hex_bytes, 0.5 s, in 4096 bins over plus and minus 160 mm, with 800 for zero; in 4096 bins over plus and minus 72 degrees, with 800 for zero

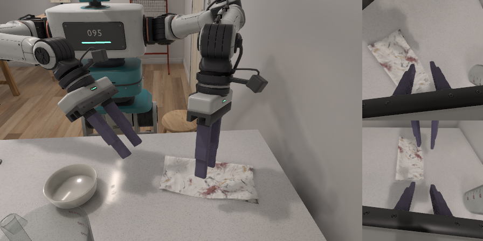R -118 345 408, 58 76 -28, -32 -10 -94, 42. L 56 357 356, -5 97 -26, -47 -25 -85, 42. Camera 453, 0 55 83, 100 -1 0

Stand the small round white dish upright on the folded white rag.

51373B40F800800800AC61E4A1F78480C7AF87CAC8
